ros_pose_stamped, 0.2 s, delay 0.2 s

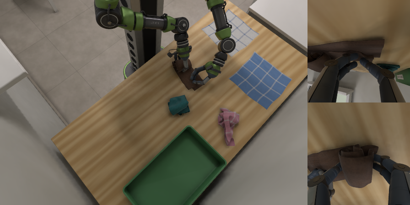R 285 -69 804, 10 -4 -99, -93 36 -11, 63, tips 0 -41 146, 12 40 147, -12 39 147. L 403 -83 804, -33 -63 -71, 88 -47 0, 3, tips 0 11 146, 12 -9 146, -12 -10 147. Base. Camera 587 -572 1750, -24 23 -94, 68 73 1
right_pose: {position: {x: 0.2849, y: -0.0694, z: 0.8040}, orientation: {x: -0.563, y: 0.824, z: -0.045, w: 0.032}}
right_gripper: {position: 0.0630}
right_thumb: {thumb_x: 0.0000, thumb_y: -0.0406, thumb_z: 0.1456}
right_index: {index_x: 0.0115, index_y: 0.0398, index_z: 0.1466}
right_middle: {middle_x: -0.0115, middle_y: 0.0393, middle_z: 0.1466}
left_pose: {position: {x: 0.4031, y: -0.0832, z: 0.8042}, orientation: {x: 0.791, y: 0.478, z: -0.329, w: 0.197}}
left_gripper: {position: 0.0034}
left_thumb: {thumb_x: 0.0000, thumb_y: 0.0110, thumb_z: 0.1457}
left_index: {index_x: 0.0115, index_y: -0.0094, index_z: 0.1462}
left_middle: {middle_x: -0.0115, middle_y: -0.0097, middle_z: 0.1467}
base: {forward: 0.0000, left: 0.0000, turn_left: 0.000}

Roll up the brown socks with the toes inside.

right_pose: {position: {x: 0.2823, y: -0.0680, z: 0.8036}, orientation: {x: -0.563, y: 0.825, z: -0.044, w: 0.032}}
right_gripper: {position: 0.0267}
right_thumb: {thumb_x: 0.0000, thumb_y: -0.0211, thumb_z: 0.1456}
right_index: {index_x: 0.0115, index_y: 0.0206, index_z: 0.1467}
right_middle: {middle_x: -0.0115, middle_y: 0.0200, middle_z: 0.1466}
left_pose: {position: {x: 0.4031, y: -0.0830, z: 0.8030}, orientation: {x: 0.791, y: 0.478, z: -0.328, w: 0.197}}
left_gripper: {position: 0.0041}
left_thumb: {thumb_x: 0.0000, thumb_y: 0.0115, thumb_z: 0.1461}
left_index: {index_x: 0.0115, index_y: -0.0115, index_z: 0.1472}
left_middle: {middle_x: -0.0115, middle_y: -0.0100, middle_z: 0.1468}
base: {forward: -0.0001, left: -0.0002, turn_left: 0.000}
